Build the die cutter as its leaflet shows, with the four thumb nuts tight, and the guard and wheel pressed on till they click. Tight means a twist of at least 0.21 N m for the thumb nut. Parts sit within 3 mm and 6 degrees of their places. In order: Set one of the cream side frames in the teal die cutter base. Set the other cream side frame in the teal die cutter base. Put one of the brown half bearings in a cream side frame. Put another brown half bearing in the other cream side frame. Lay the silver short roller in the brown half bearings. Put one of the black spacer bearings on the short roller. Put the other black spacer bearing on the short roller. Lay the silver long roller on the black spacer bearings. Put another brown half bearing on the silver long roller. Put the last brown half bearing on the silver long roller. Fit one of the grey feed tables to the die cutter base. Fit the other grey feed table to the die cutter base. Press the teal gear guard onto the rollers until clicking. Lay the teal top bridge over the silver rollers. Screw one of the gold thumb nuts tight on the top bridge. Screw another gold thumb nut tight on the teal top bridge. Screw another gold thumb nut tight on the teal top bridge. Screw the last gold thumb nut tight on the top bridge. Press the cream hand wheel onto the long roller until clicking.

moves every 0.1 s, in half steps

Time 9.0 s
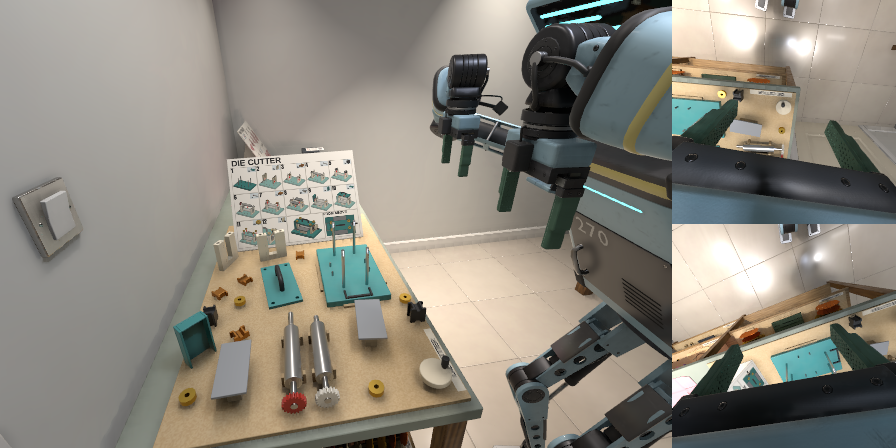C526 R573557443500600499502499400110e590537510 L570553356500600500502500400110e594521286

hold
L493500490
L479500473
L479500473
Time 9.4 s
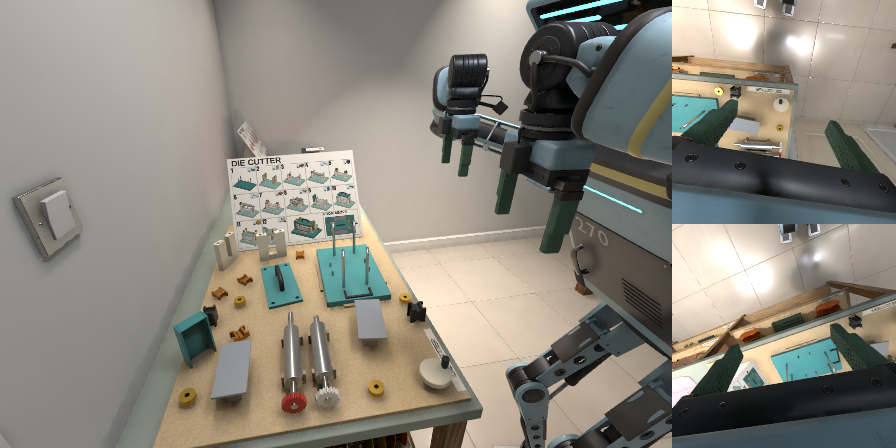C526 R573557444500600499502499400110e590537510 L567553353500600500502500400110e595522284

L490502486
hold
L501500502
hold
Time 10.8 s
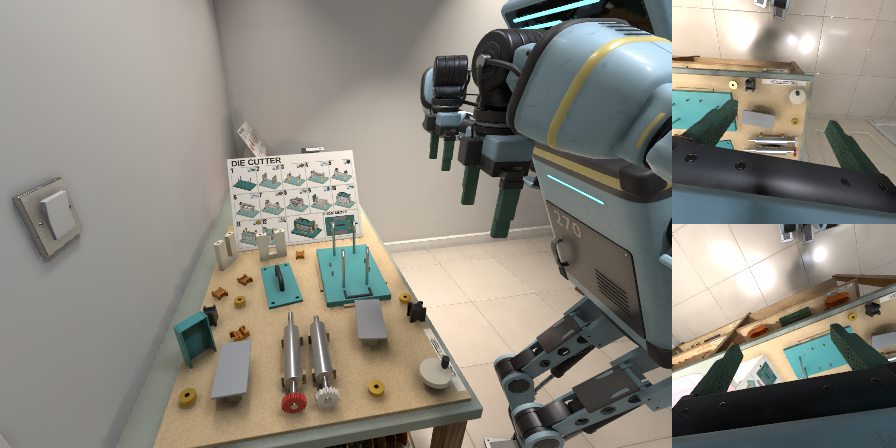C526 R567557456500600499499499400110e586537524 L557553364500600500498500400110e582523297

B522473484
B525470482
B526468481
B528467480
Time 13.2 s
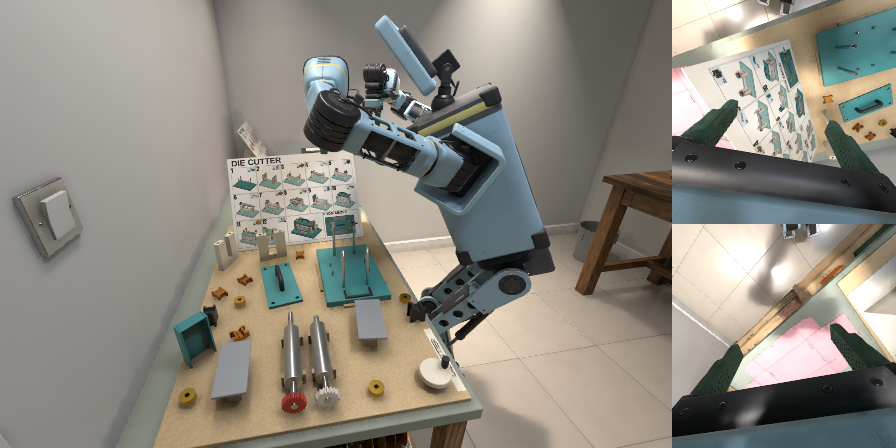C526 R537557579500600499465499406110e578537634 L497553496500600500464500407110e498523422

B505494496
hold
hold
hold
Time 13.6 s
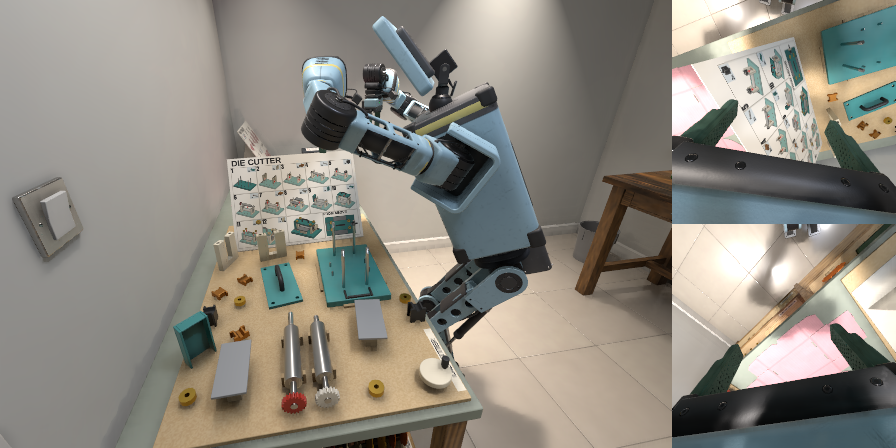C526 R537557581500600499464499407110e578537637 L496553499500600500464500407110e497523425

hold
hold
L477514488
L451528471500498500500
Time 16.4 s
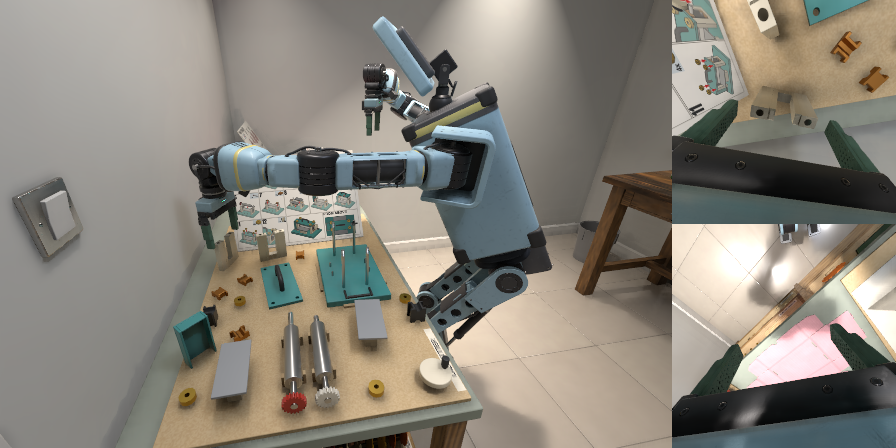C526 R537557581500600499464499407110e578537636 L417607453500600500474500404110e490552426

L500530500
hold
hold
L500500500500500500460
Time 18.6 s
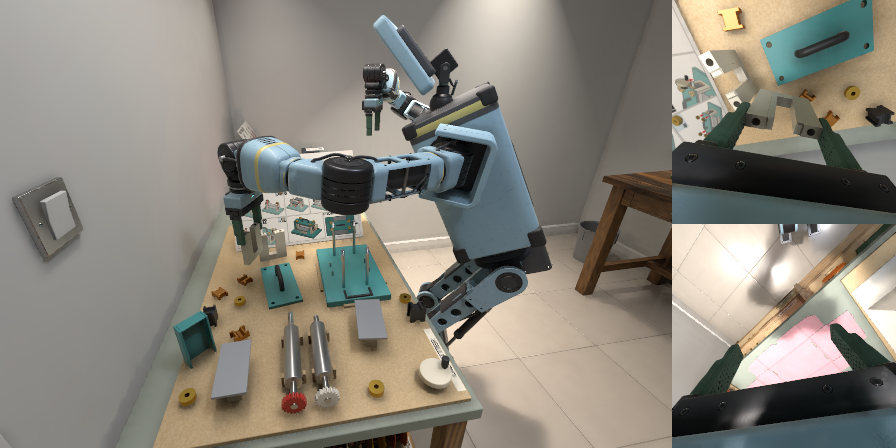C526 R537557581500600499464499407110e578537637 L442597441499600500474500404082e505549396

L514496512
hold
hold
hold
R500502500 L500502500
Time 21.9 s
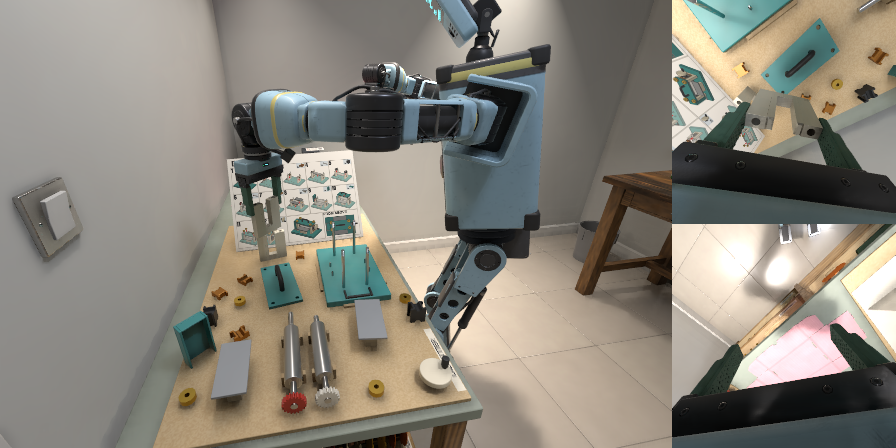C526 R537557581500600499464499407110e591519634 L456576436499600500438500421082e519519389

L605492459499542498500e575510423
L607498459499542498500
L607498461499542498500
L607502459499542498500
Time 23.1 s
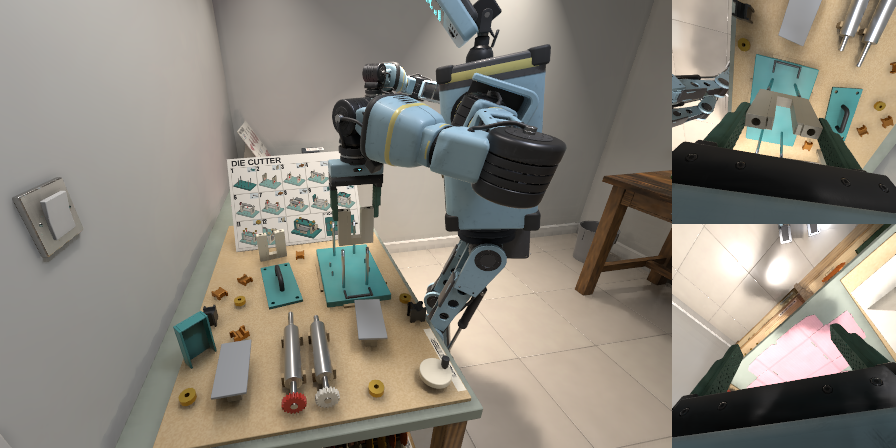C526 R537557581500600499464499407110e591519634 L510575415500600499401500485082e564532361

hold
L498512501503502501500
L498522501
L498522501
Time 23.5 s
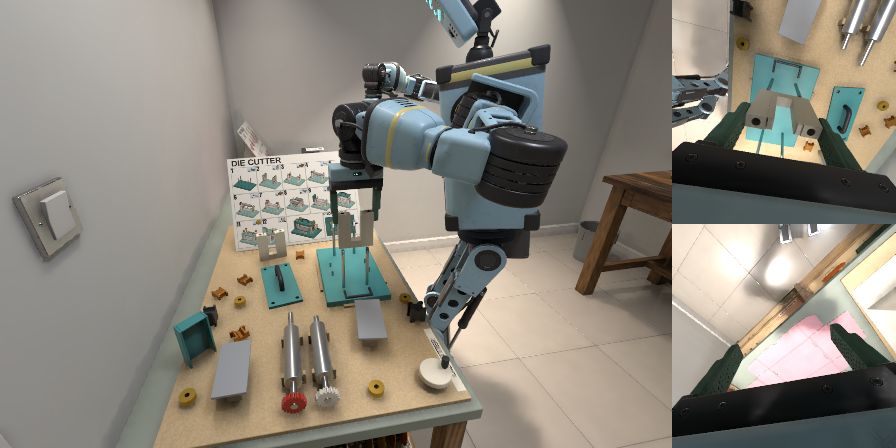C526 R537557581500600499464499407110e591519634 L510577415500600500401500486082e565532361

L498518501
L500518500
L500518500
L500516500
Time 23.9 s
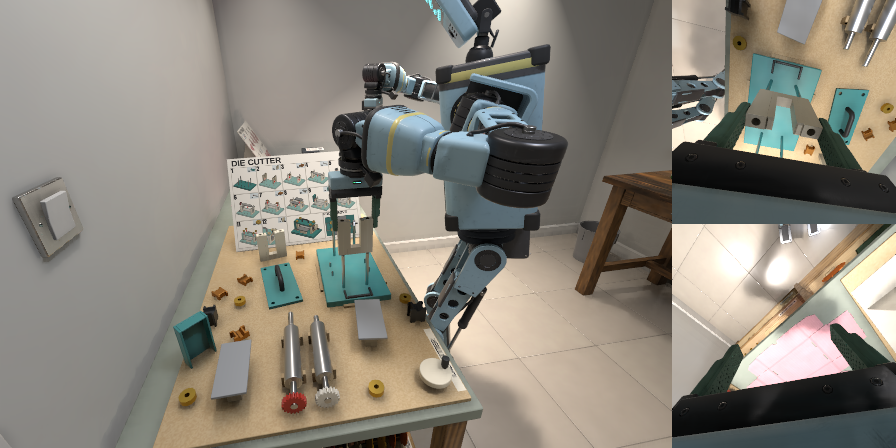C526 R537557581500600499464499407110e591519634 L510582415500600500401500486082e565532361

L500514500
L500508500
L500502500
hold
hold
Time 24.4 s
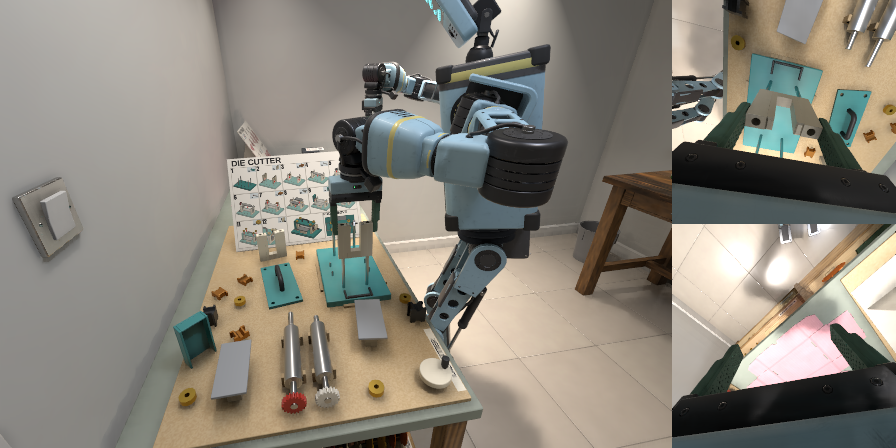C526 R537557581500600499464499407110e591519634 L510584415500600500401500485082e566532361

L500524500
L500550500
L500562500e496502501
L500564500e496508501
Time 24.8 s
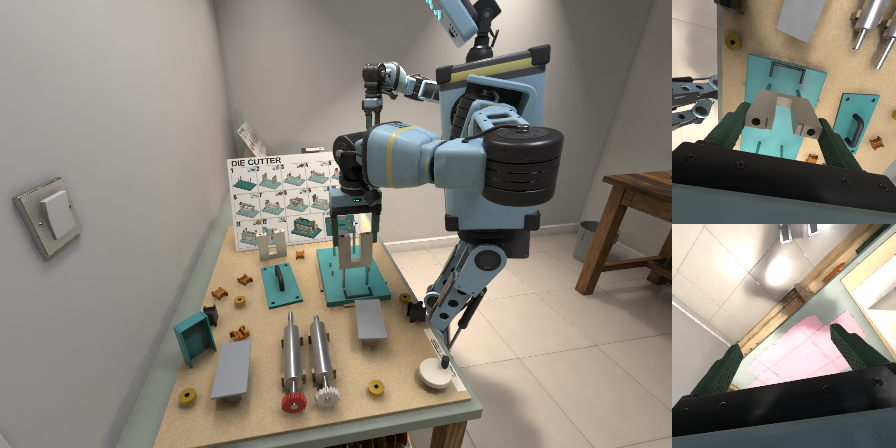C526 R537557581500600499464499407110e591519634 L510593415500600500401500485082e565532361

L500560500e492502502
L500554500
L500540500
L500524500
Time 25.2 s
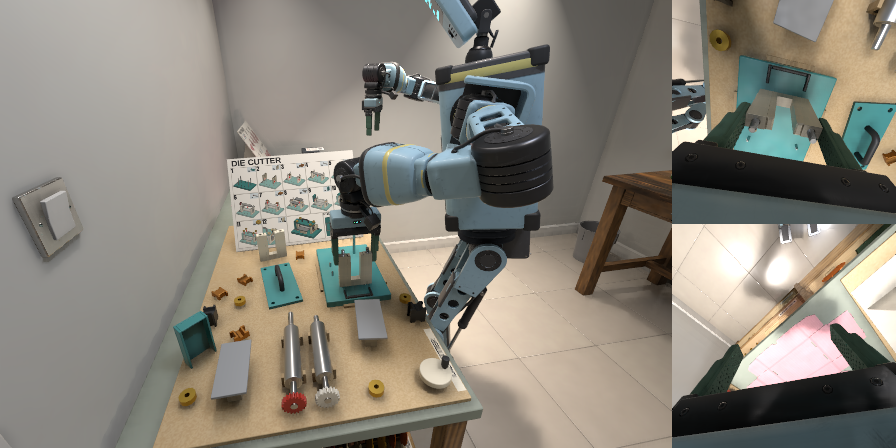C526 R537557581500600499464499407110e591519634 L510604415500600500401500485082e563532361

hold
hold
hold
L500502500500500500518
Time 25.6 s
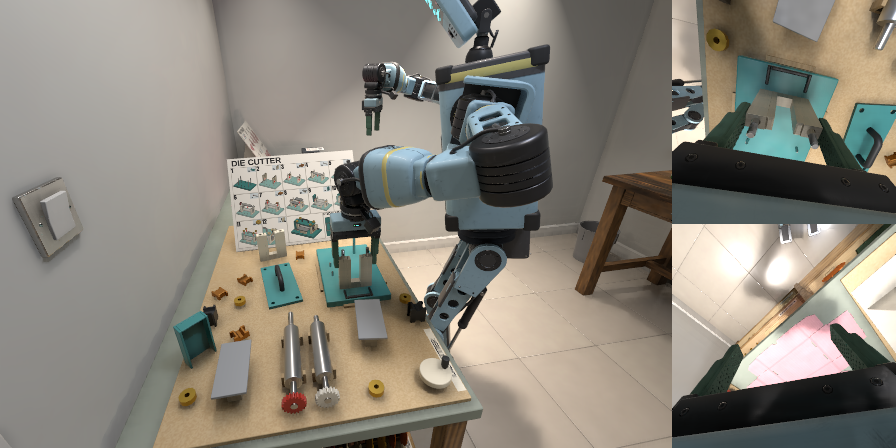C526 R537557581500600499464499407110e591519634 L510606415499600500401500485082e563531361

hold
hold
hold
L500482500
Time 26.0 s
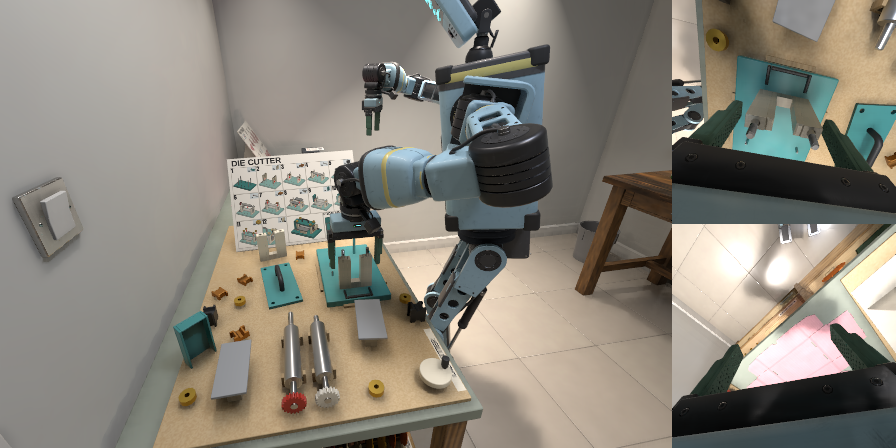C526 R537557581500600499464499407110e591519634 L510606415500600500401500485100e563531361

L500454500
L493428504500498500500
L479412515500496500500
L458432532500494500508
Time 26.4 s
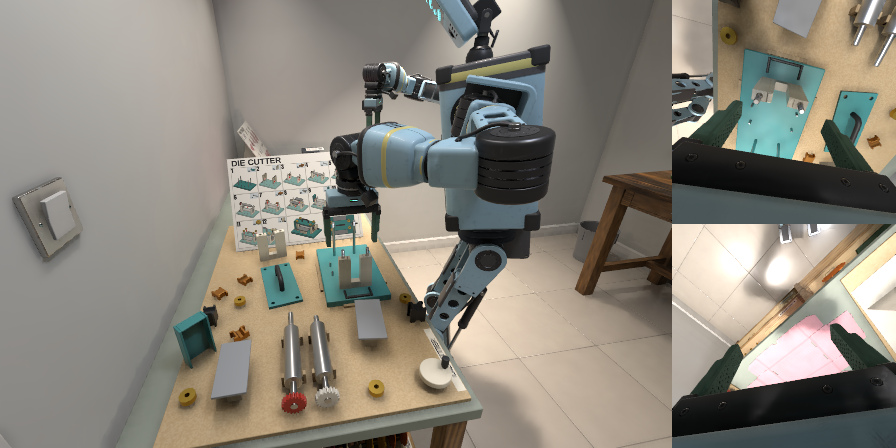C526 R537557581500600499464499407110e591519634 L507590418499600501401499483100e563531361

L428474551499492498500
L409504564499490498500
L404514569500490500500
L404514569500492500500e393476567
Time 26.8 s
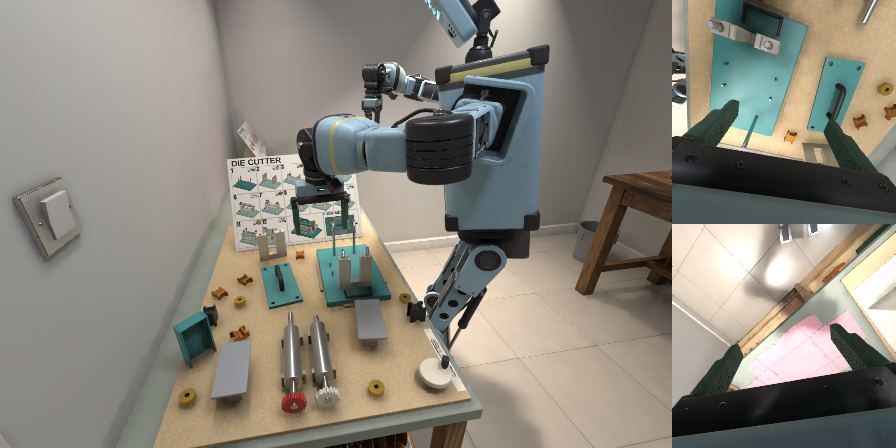C526 R537557581500600499464499407110e590519634 L487590432500600500403500476108e540527371

L408516568501492502500e405476571
L405514567501490502500e413482577
L405518567500490500500e419492584
L405518567501492502500e427498588
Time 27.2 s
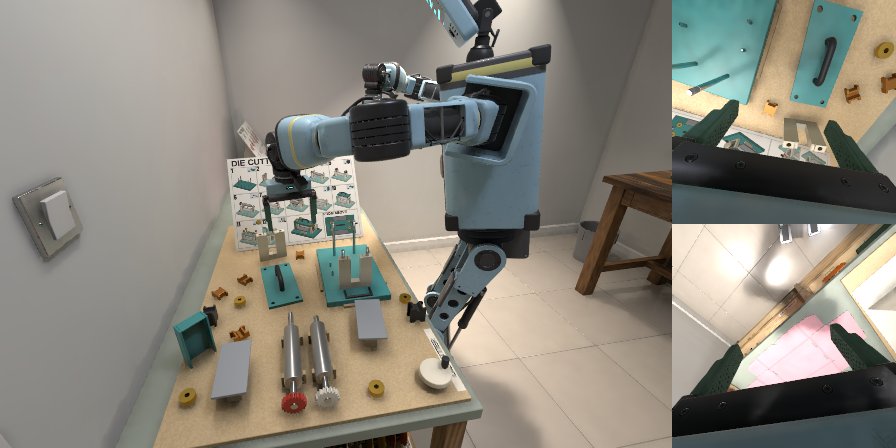C526 R537557581500600499464499407110e591519634 L466594447501600500405501470108e519523388

L407516566501492502500e434502591
L418514559501492502500
L434510545501494502500
L460504527501496502500
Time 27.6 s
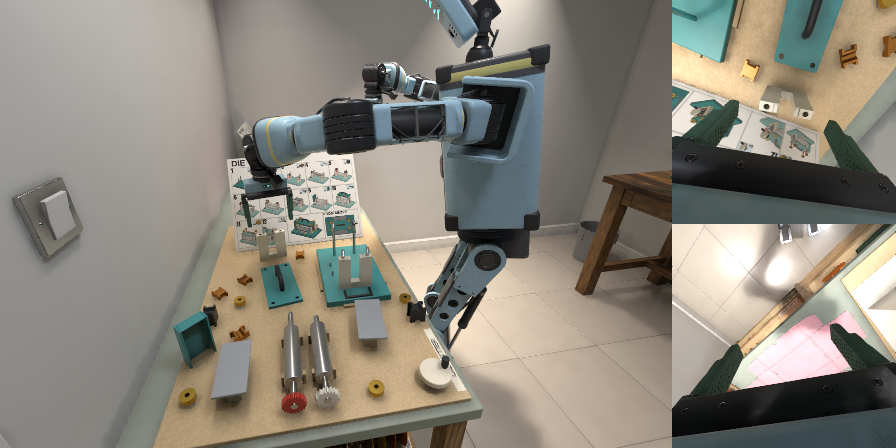C526 R537557581500600499464499407110e591519634 L450596459500600500406500465108e507524406

L484504509
hold
L499500498
hold
hold
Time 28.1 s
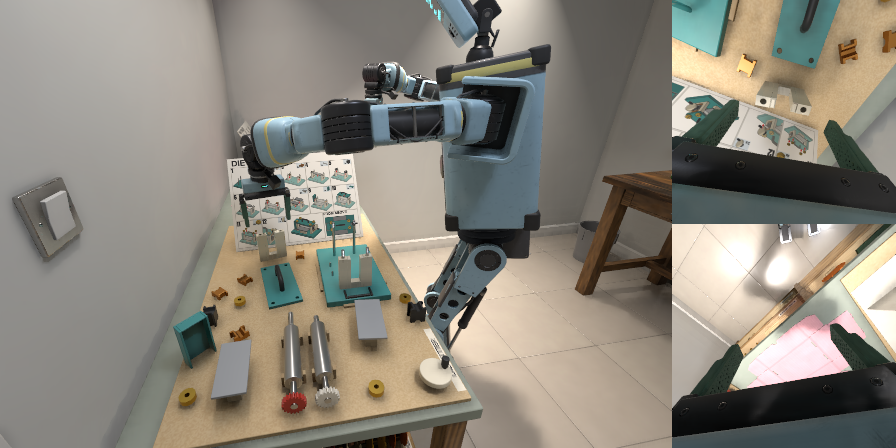C526 R537557581500600499465499407110e591519634 L449596459500600500407500464108e506525409

L500520500
L501542497498500501500
L501550497
L500544500
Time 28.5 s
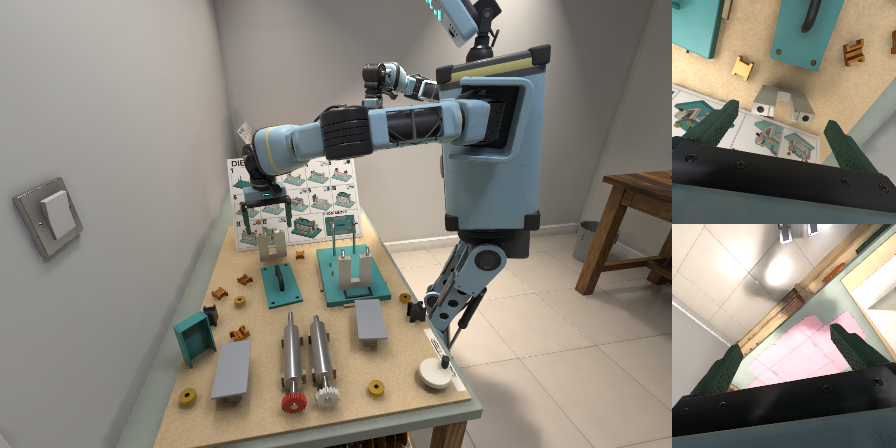C526 R537557581500600499464499407110e591519634 L449604459500600500407500464108e506528410

L500540500
L500534500
L500520500e496502508
L500506500
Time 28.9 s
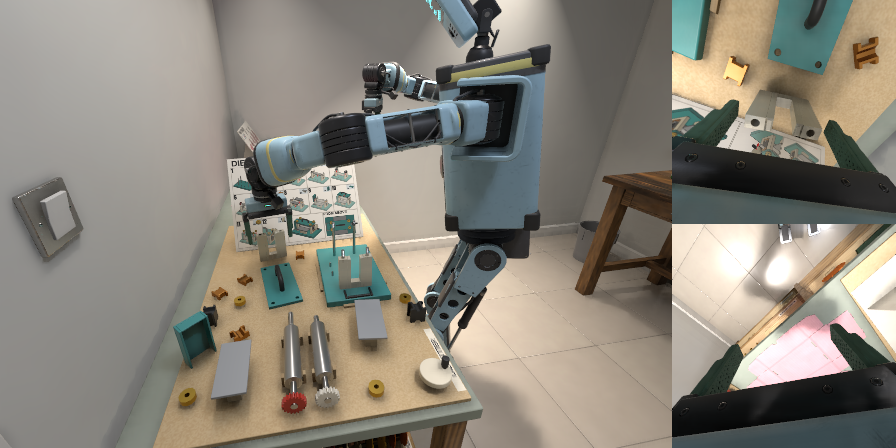C526 R537557581500600499464499407110e591519634 L449611459500600500407500464108e505531411

hold
L500498500500500500461
hold
hold
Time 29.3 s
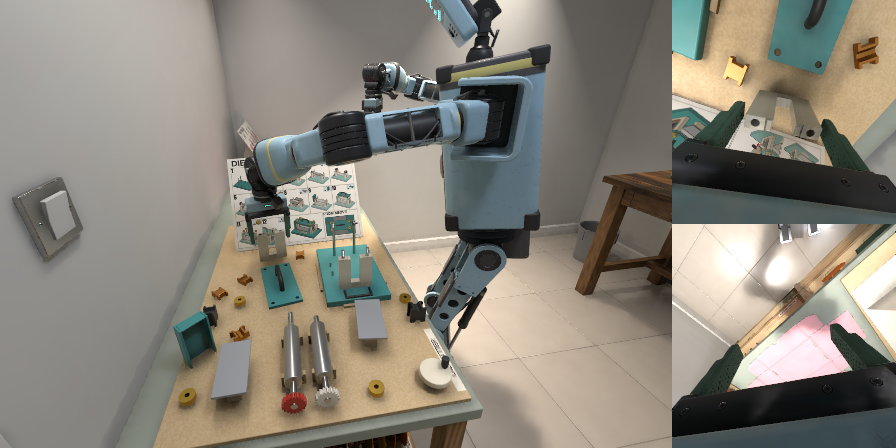C526 R537557581500600499464499407110e591519634 L449611459500600500407499464094e505530411

hold
hold
hold
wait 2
L500474500
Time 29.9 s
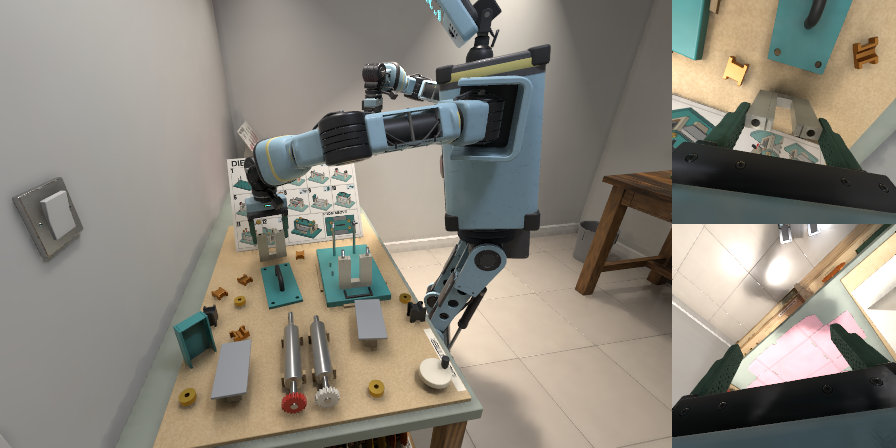C526 R537557581500600499464499407110e591519634 L449610459500600499407500464082e505530411

L500444500
L501412502
L503394501
L506384500499502498500e509450487
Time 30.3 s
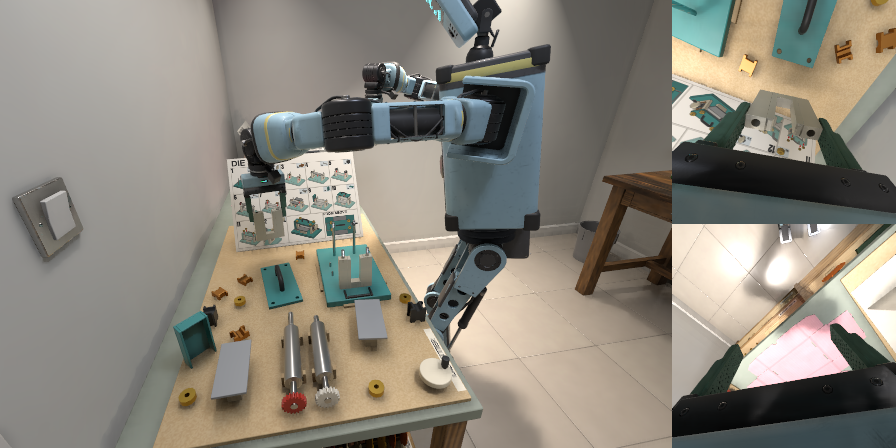C526 R537557581500600499464499407110e591519634 L449593459499600500407499464082e507524408

L516386499499504498500e512448484
L547400496500508500500e521456466
L577422493502510499500
L601454490502512499500
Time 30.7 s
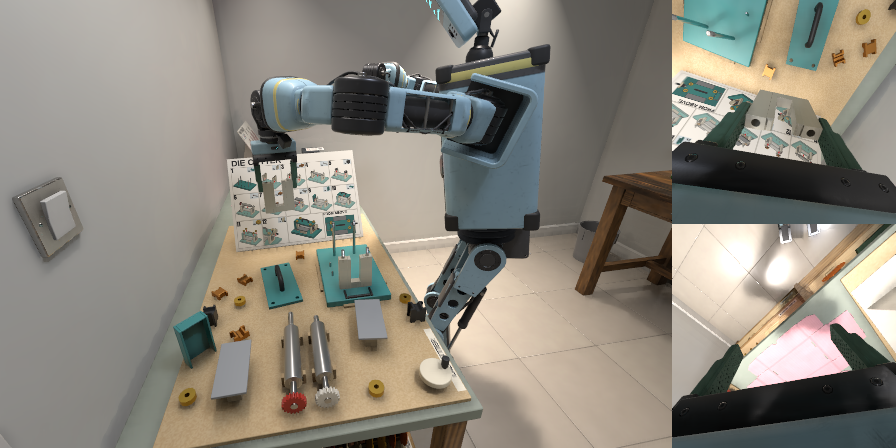C526 R537557581500600499464499407110e591519634 L462570458499600500404499471082e512514400

L616484489499512498500
L620496490499512498500
L620500490499512498500e544506445
L622504490501512497500e544508451
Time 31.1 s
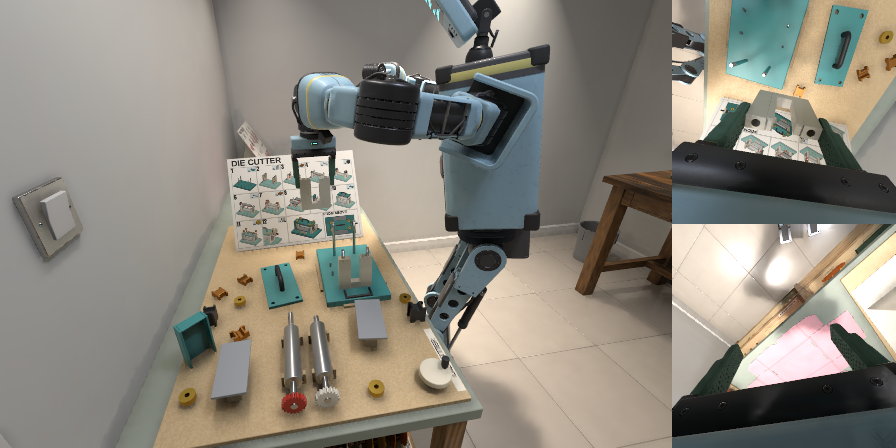C526 R537557581500600499464499407110e591519634 L488569455499600500402499480082e522515386

L614510490501512497500e541512456
L581526492
L545540497499504498500
L518530499
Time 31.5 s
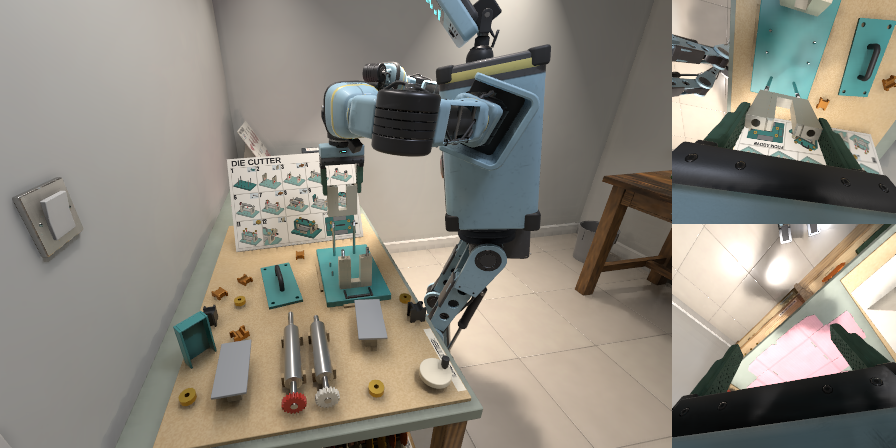C526 R537557581500600499464499407110e591519634 L504575454500600500401500485082e528518380

hold
hold
hold
L503512501
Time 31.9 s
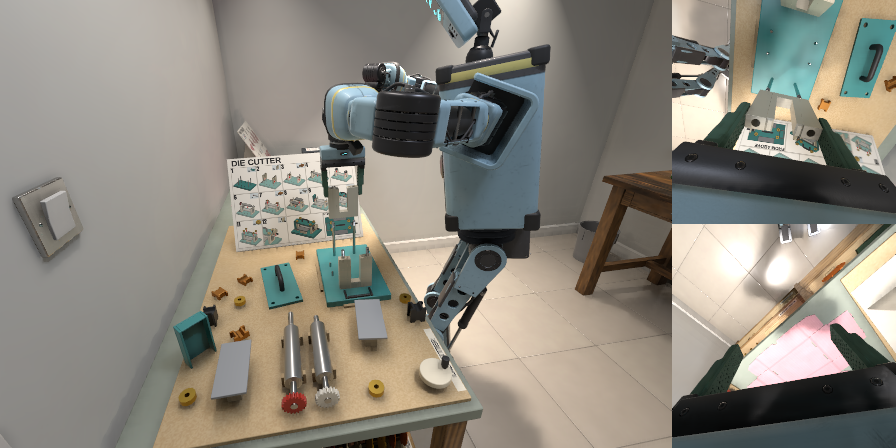C526 R537557581500600499464499407110e591519634 L504575454500600500401500485082e528519380

L503524501
L502524499
L500518500
L500516500
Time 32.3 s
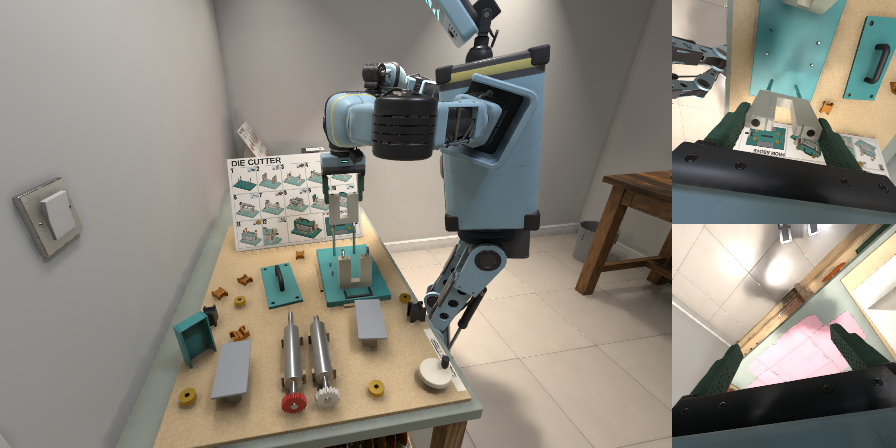C526 R537557581500600499464499407110e591519634 L504580454500600500401500485082e528520380

L500516500
L500516500
L500516500
L500510500
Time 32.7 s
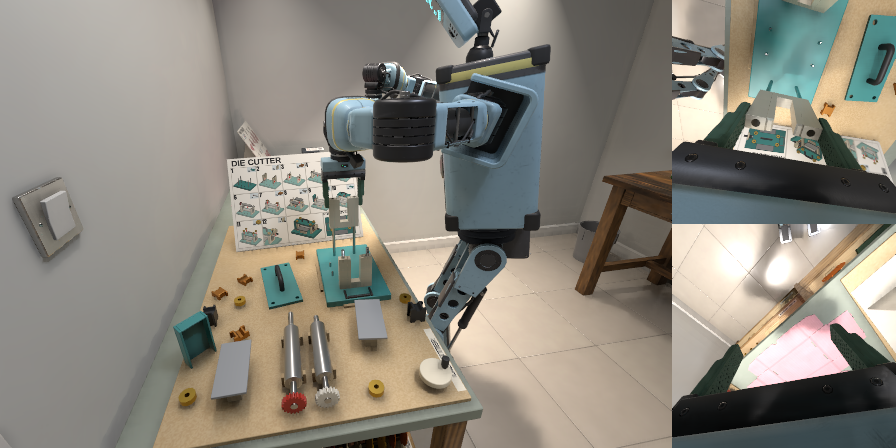C526 R537557581500600499465499407110e591519634 L504583454500600500401500485082e528521380

hold
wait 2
L498506501
L496504501
L498504501
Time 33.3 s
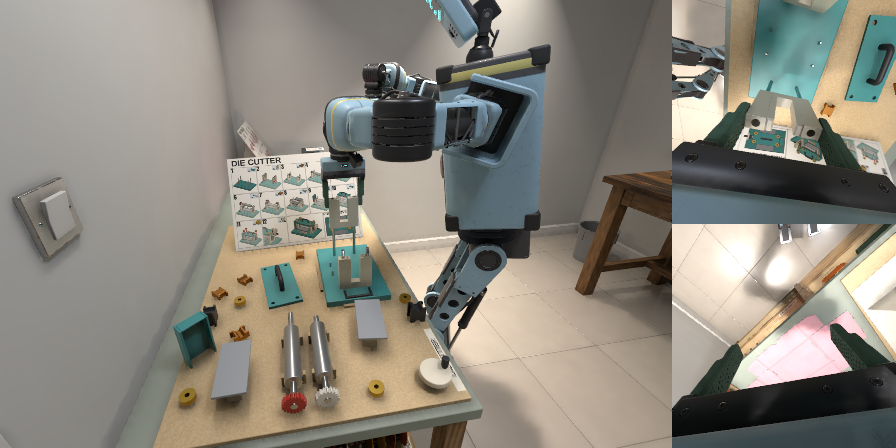C526 R537557581500600499464499407110e591519634 L504583454500600499401500485082e527521380

L500504500
L503504497
L505504496
L501504496
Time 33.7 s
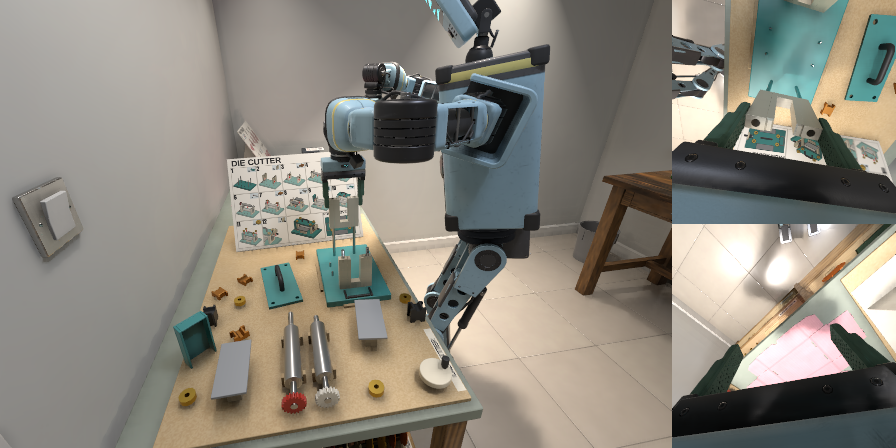C526 R537557581500600499464499407110e591519634 L504583454499600500401500485082e528521379

L497504497
L497504499
L501502502
L504498505
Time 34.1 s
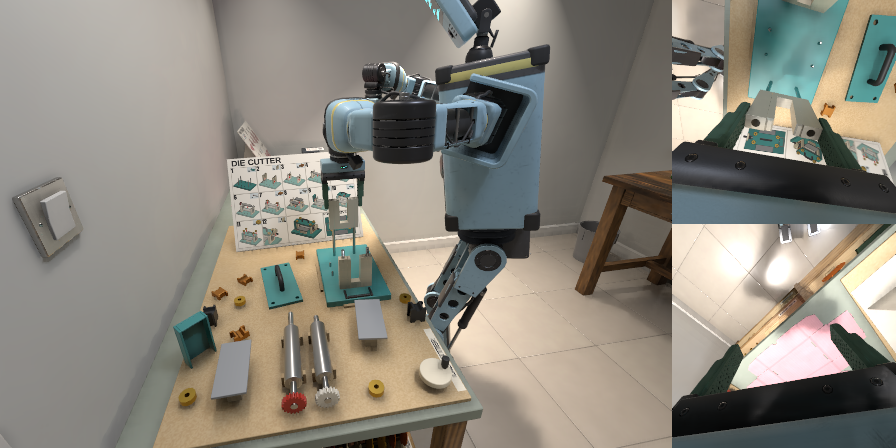C526 R537557581500600499464499407110e591519634 L504584454500600500401500485082e528521380

L506498505
L503498501
L500500500
L500502500
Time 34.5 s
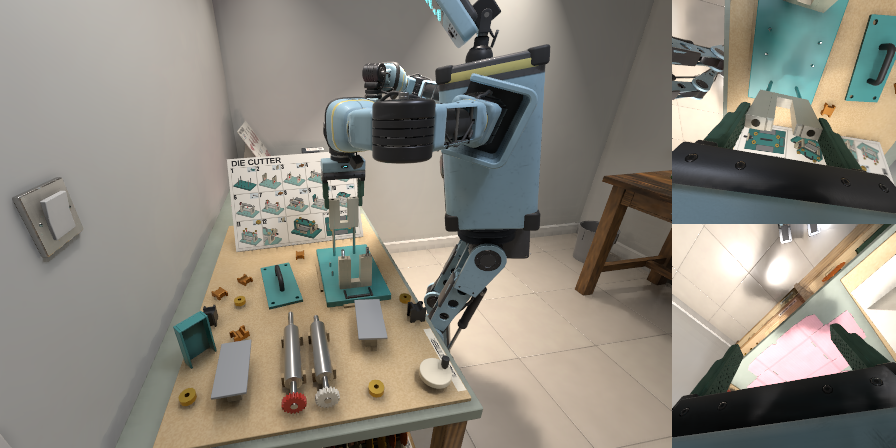C526 R537557581500600499464499407110e591519634 L504583454500600500401500485082e527521380

L500504500
hold
hold
hold
L500526500
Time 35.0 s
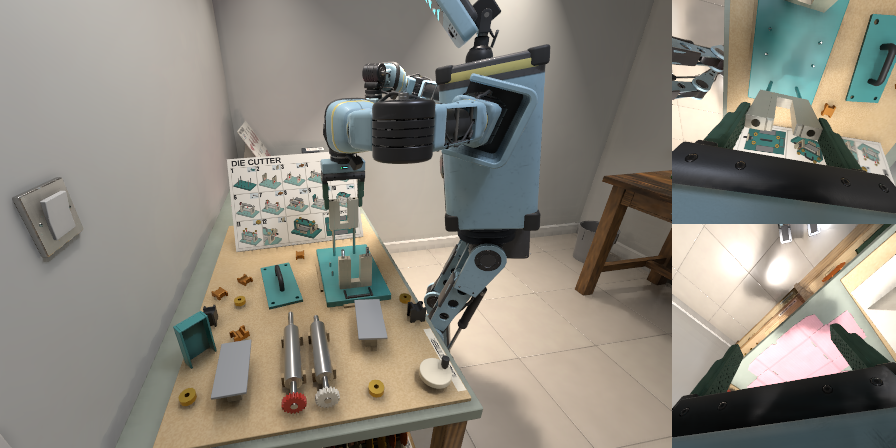C526 R537557581500600499464499407110e591519634 L504584454500600500401500485082e527522380

L500552500
L500564500
L500564500e490510509
L500560500
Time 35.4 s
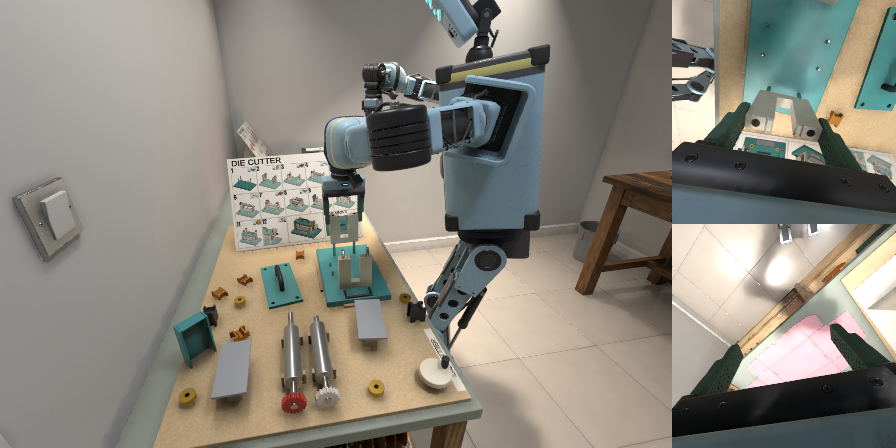C526 R537557581500600499464499407110e591519634 L504597454500600500401500485082e526525381

L500552500
L502540499
L502526499
L500512500
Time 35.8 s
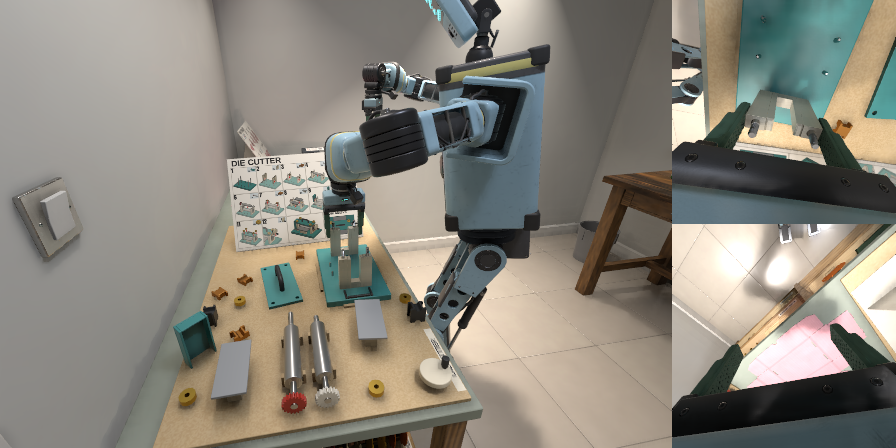C526 R537557581500600499464499407110e591519634 L504606454500600500401500485082e524527382

hold
hold
hold
L500500500
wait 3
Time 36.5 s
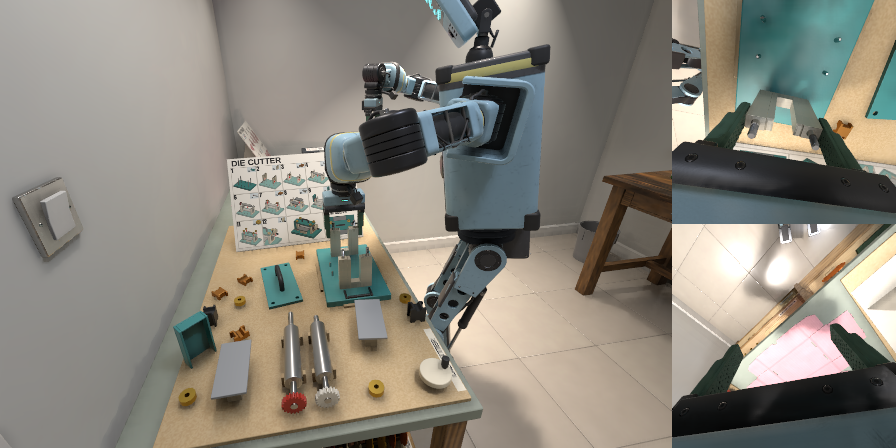C526 R537557581500600499464499407110e591519634 L504606454500600500401500485082e524527383

L500500500500500500518
hold
hold
hold
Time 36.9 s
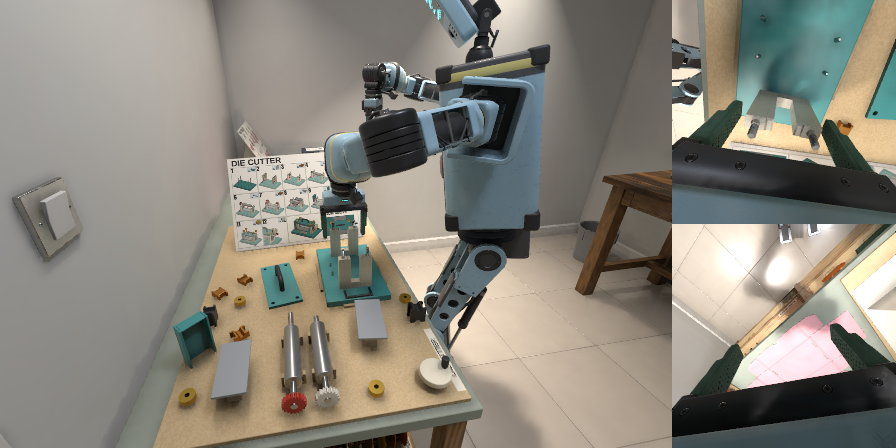C526 R537557581500600499464499407110e591519634 L504606454500600500401500485100e524527383

L500490500
L500462500
L495434497500498500500
L481414493500490500500
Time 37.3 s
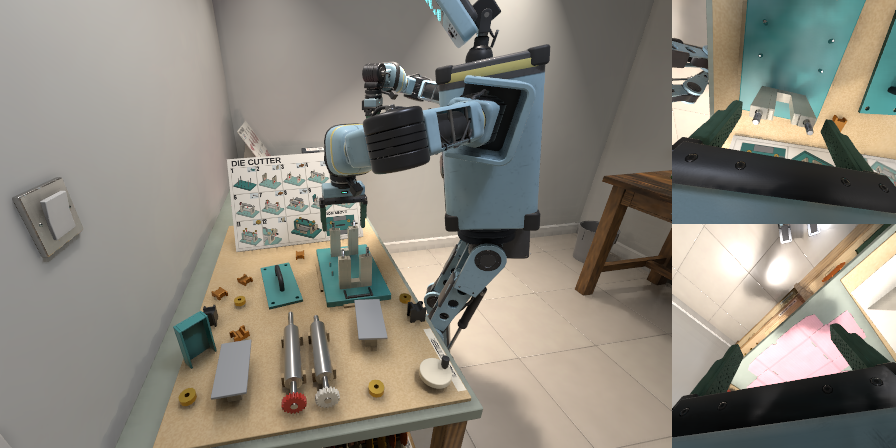C526 R537557581500600499464499407110e591519634 L504598453500600500401500484100e526525381

L457422484500482500460
L424462471499476498460
L398498462499474498461
L391512460500474500500e483494518
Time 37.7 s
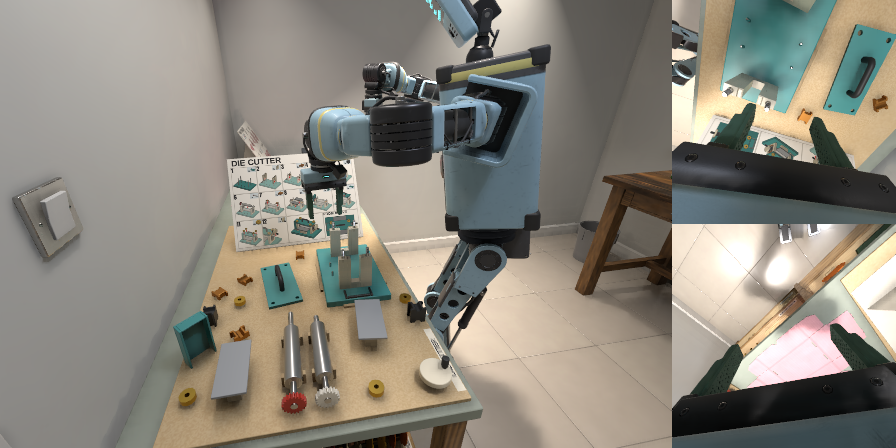C526 R537557581500600499464499407110e591519634 L488588448501600500405501468061e526523381

L389512459498472501500
L389512459499472503500
L391516458501472502500
L389514459500472500500
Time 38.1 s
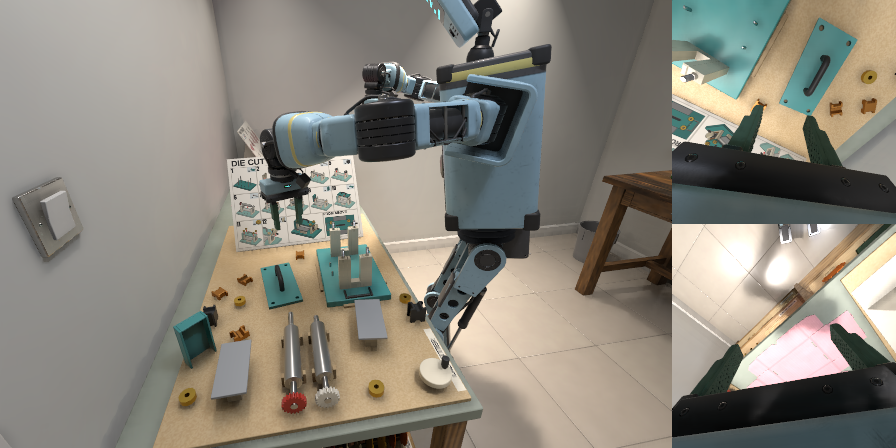C526 R537557581500600499464499407110e591519634 L464591439501600500414501448051e520523387

L391518460498472501500
L398530462499472503500e457510557
L408548466499472503500e457520564
L429574474499474503500e463538564
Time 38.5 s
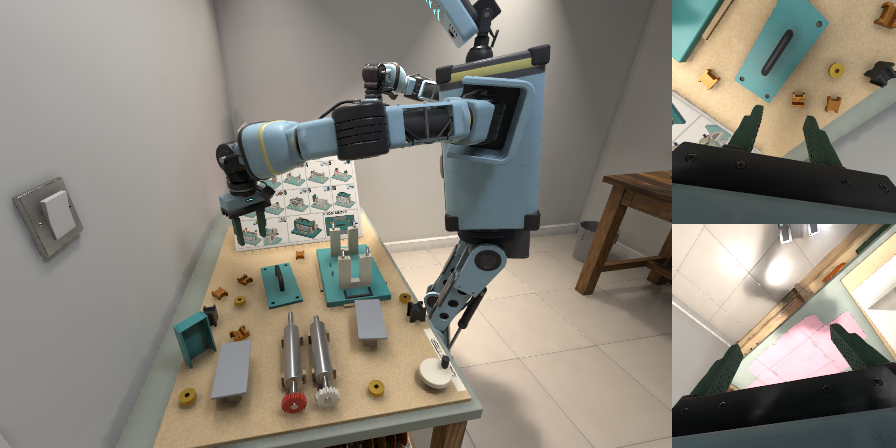C526 R537557581500600499464499407110e590519634 L444596432501600500426501433051e511526400

L453590483499476503500e473548556
L478580490499480503500
L494562495499484503500
L498530501
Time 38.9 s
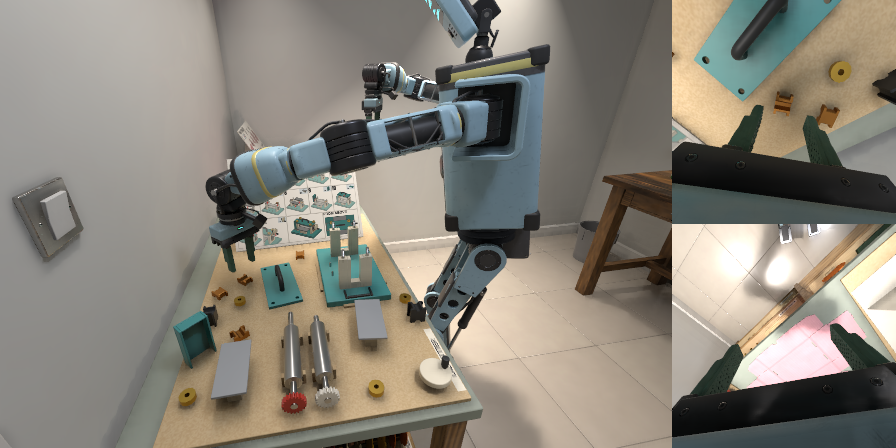C526 R537557581500600499464499407110e591519634 L436614428500600500439500421051e507535409

hold
L500502500
hold
hold
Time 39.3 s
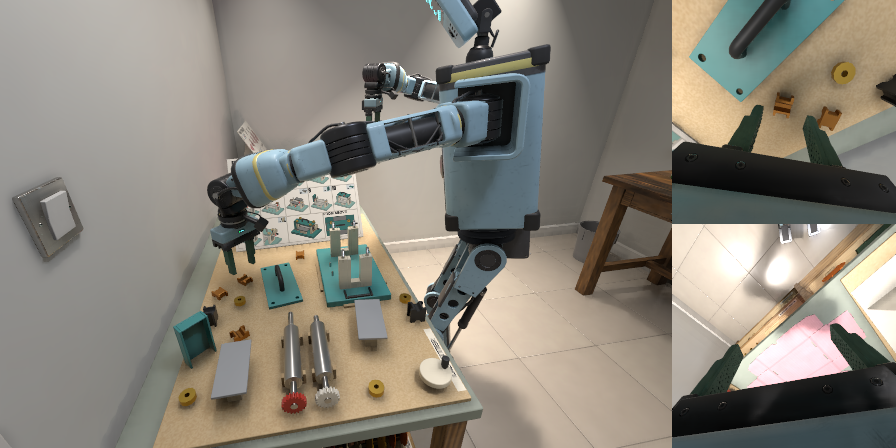C526 R537557581500600499464499407110e591519634 L435615429500600500440500420051e507535409

L500522500499500498500
L499542503
L499546504
L498536501
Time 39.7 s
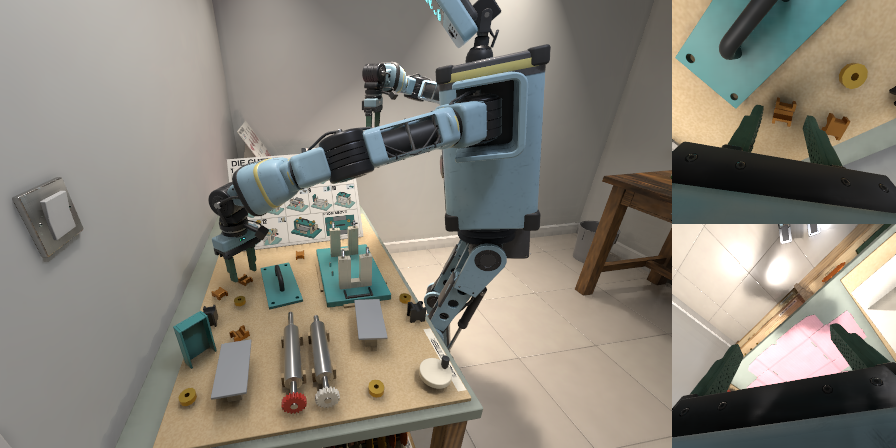C526 R537557581500600499464499407110e591519634 L435622429501600500440500420051e506540412

L500520500
hold
hold
L500500500498500501461
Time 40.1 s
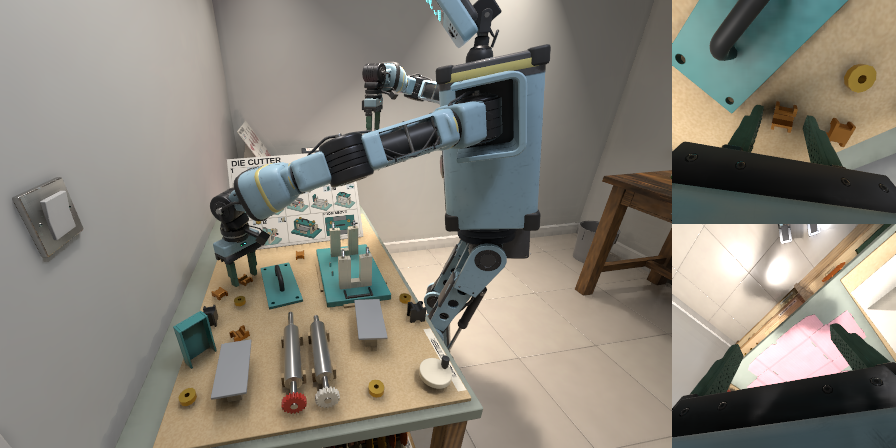C526 R537557581500600499464499407110e591519634 L435625429500600500440500420051e506541413

hold
hold
hold
hold
hold
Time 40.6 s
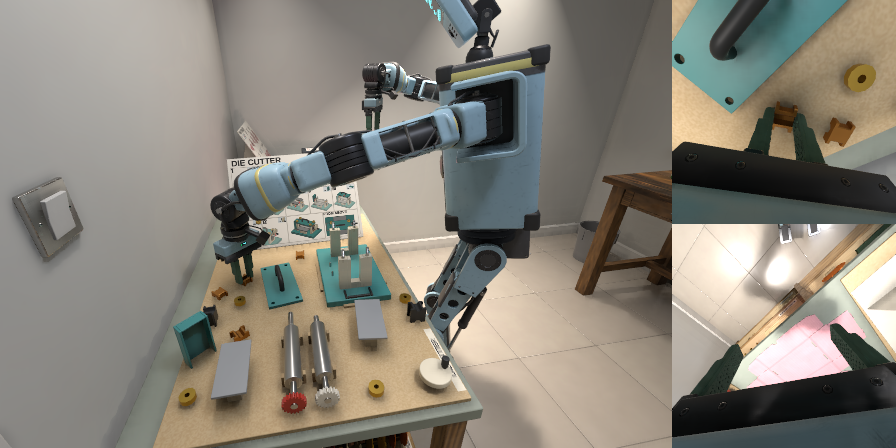C526 R537557581500600499464499407110e591519634 L435625429500600499440499420025e506541413

L500474500
L500442500
L500410500e504446474
L503396503502504499500e506440473
